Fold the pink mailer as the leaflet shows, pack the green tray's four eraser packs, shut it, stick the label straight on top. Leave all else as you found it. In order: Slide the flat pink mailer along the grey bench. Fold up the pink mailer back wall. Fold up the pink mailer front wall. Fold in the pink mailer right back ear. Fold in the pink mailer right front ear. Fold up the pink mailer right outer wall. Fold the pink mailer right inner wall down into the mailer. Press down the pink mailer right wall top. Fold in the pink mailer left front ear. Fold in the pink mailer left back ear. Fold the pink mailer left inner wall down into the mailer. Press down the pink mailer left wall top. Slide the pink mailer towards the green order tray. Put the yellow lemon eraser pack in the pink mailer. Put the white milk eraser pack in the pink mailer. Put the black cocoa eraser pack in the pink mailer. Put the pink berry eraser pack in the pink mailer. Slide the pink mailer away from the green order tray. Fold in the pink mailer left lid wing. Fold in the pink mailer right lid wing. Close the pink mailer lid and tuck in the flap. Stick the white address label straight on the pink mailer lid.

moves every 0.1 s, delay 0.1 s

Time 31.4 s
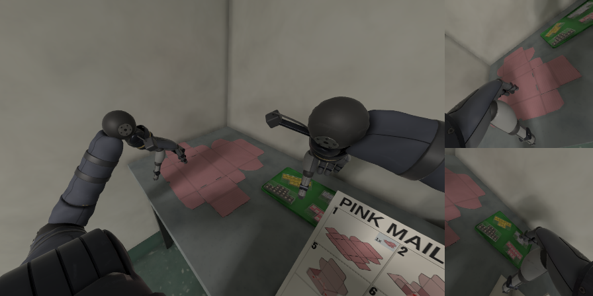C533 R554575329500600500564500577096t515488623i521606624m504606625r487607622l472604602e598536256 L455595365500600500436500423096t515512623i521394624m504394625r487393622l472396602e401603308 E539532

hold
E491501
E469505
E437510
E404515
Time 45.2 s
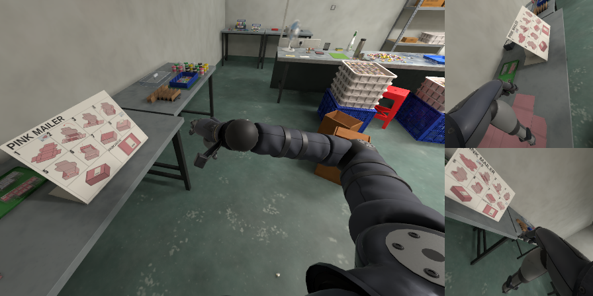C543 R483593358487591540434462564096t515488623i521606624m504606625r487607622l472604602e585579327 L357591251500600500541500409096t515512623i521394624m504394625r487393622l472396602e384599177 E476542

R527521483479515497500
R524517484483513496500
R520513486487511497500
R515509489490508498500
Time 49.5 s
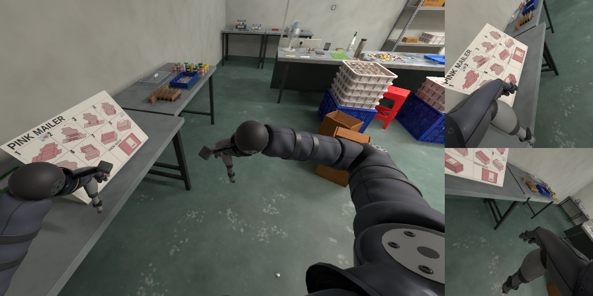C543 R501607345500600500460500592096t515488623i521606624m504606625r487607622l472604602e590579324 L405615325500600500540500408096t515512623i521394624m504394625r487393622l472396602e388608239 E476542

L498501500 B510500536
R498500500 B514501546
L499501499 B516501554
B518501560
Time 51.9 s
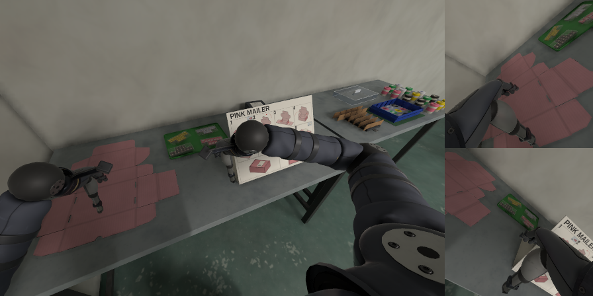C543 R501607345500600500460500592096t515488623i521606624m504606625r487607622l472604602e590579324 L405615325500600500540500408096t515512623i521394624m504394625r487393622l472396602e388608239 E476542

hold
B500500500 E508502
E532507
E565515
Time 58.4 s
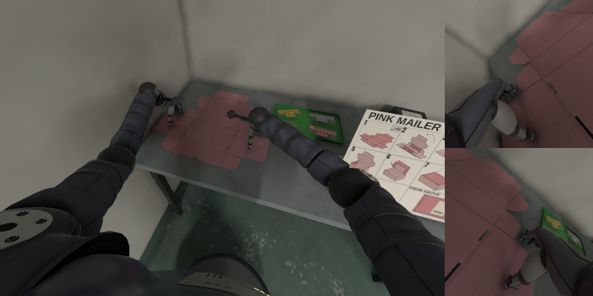C551 R534643380498600495535505594091t515494624i521600625m504600625r488601622l472599605e572589292 L441643414498600495465494407091t515506624i520402627m504400625r488399622l472400605e426600317 E516551

hold
hold
Rm500499501
L500501500499500501500
hold
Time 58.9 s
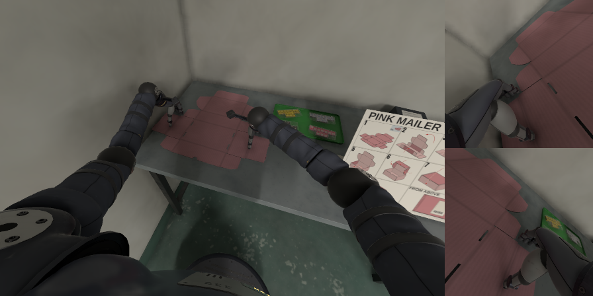C551 R534643380498600495535505593092t515494624i521600625m504601625r488601622l472599605e572589292 L441643414498600495465495407091t515506624i520402627m504400625r488399622l472400605e425600317 E516551

Lm500501501
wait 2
B496500500
B484500500
Rm500498501 B468500500
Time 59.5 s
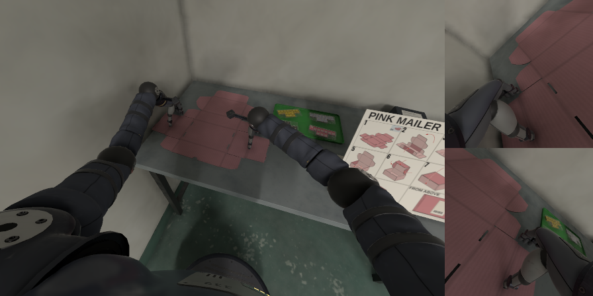C552 R533643380498600495535505593092t515494624i521600625m504601625r488601622l472599605e572589292 L441643414498600495465494407091t515506624i520402626m504399625r488399622l472400605e425600316 E516551

Lm501504501 B455500501
Rm500492501 Li501495498m501506501 B449500501
Rm500492501 Li501495498 B451500501
Rm500494500 L500502501i501496498m500504500 B462500501
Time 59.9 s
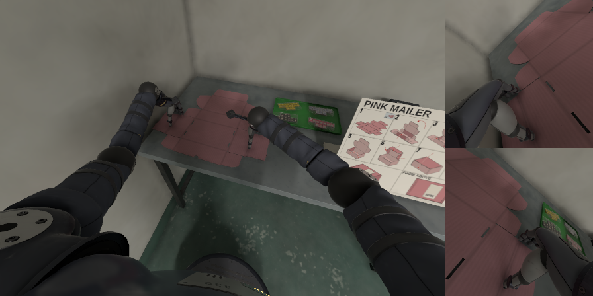C552 R533643380498600495535505593093t515494624i521600625m504604625r488601622l472599605e571589289 L441643414498600495465495407092t515506624i520401626m504397625r488399622l472400605e424600313 E516551

Rm500499500 Li500497499m499500500 B478500501
hold
Li500496498m500498499
Rm500502500 Li500496498
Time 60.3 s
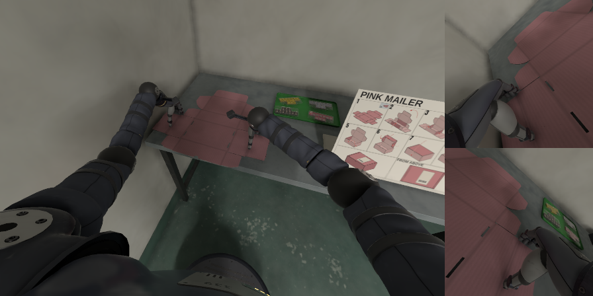C551 R534643380498600495536506593090t515494624i521600625m504597625r488601622l472599605e572589293 L441643415498600495465494407090t515506624i521401626m504402626r488399622l472400605e426600317 E516551

Li500497499m500497500
Rm500505500 Li500496498m500497500
Rm500505500 Li500496498m500497500
Li500497498
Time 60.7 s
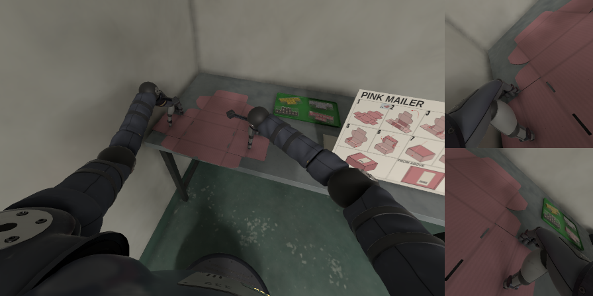C551 R534643380498600495536506593090t515493624i521600625m504597625r488601622l472599605e572589292 L441643414498600495465494407090t515506624i521401626m504401625r488399622l472400605e426600317 E516551

Rm499504500
Rm499504501 Lm500498501
Rm499504501 Li501495498
R500501501500500500500 L500501501500500500500i501494497
Rm500503500 L500501501i501496498
hold
Li500497499
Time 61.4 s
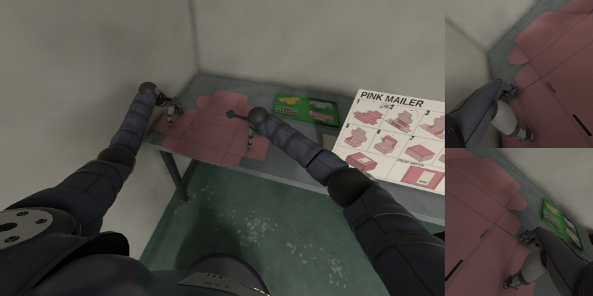C551 R533643380498600495535505593092t515493624i521600625m503602626r488601622l472599605e572589292 L441643414498600495465495407091t515506624i521401626m504399626r488399622l472400605e425600317 E516551

Rm501501500 Lm500499500
Rm501500500
R500501500
R499501500m500499500 L500502498i500497499
R497502499499499501500 L500502495499499500500m499500500
R497503498499498501500m500498500 L501503490499498500500m500501500
R501503495499497500500 L504503486499497500500
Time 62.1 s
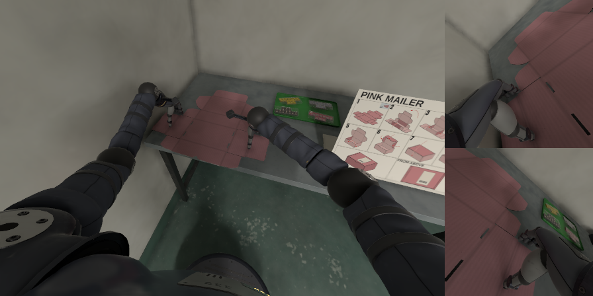C552 R533643379498600495535505593093t515493624i521600625m503603625r488601622l472599605e572589292 L441643413498600495465494406092t515506624i521401626m504397625r488399622l472400605e425601316 E516551

R507503490499497500500m501497500 L507503480499497500500i500496498m501503500
R513503483499497501500m501496500 L511502473499497500500i501495498
R517502475499497501500 L515502467i501495497m501503500
R519502466m500496501 L518502462i501495497m500503500
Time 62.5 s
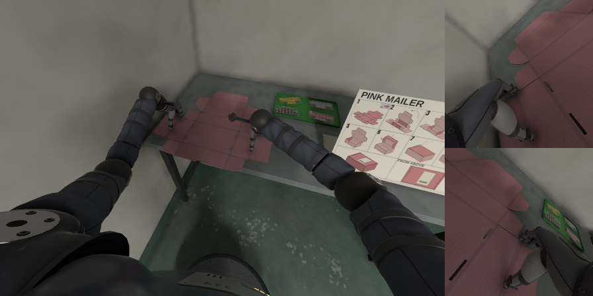C552 R535643376498600495531505595092t515493624i521600625m505602625r488601622l472599605e578591289 L444643405498600495470495405092t515506624i520400626m504398625r488399622l472400605e422607309 E516551

R520502461 L519502460i501495497
R520502460m499497501 L520502459i501494496m500502501
R519502462m499498501e533504476 L519502461i501492495
R519503465 L519502465i501496496
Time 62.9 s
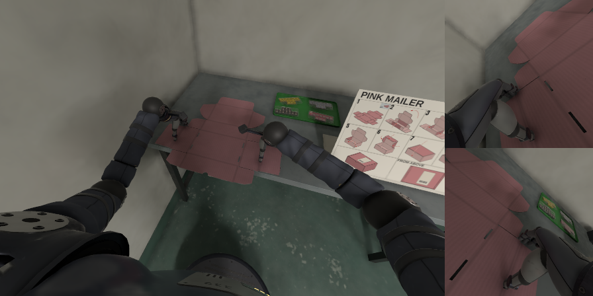C552 R543643361498600496530505595091t515493624i521600625m505600625r488601622l472599605e592596280 L451643389498600495470495405093t515506624i521397625m504400625r488399622l472400605e418616297 E516551

R517503470 L517502471i500502501
R514503477 L514502478i499506503
R510503485 L510502486i499507503
Rm499499500 L505502493i500504502
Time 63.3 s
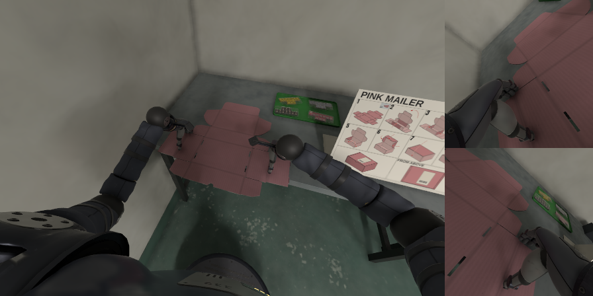C551 R550643349498600496529505595092t515493624i521600625m504600625r488601622l472599605e603596271 L458643377498600495470495405094t515506624i521396623m504400625r488399622l472400605e417620290 E516551

Li500503501
Li500504501m501501500
Ri500499501m499499501 Li500504501
Li500505501
